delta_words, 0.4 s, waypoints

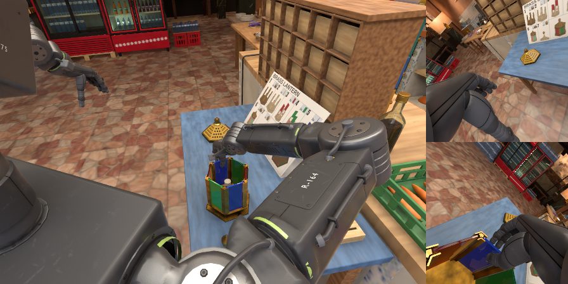R -7 538 602, -3 100 8, -38 -8 92, 15, tips 12 26 105, 20 53 106, 6 53 105, -9 34 52, -19 33 47. L -382 297 656, 0 100 0, -36 0 -93, 81, tips 13 10 103, 18 -89 104, 3 -90 105, -11 -90 102, -24 -88 86. Base. Camera 683, -4 60 80, 100 6 0

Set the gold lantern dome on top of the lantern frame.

R up 76 tipnear 4 tipright 2 open 1t500500500i500500500m500500500r500499503l501500502 L right 0 tipaway 0 B500500500
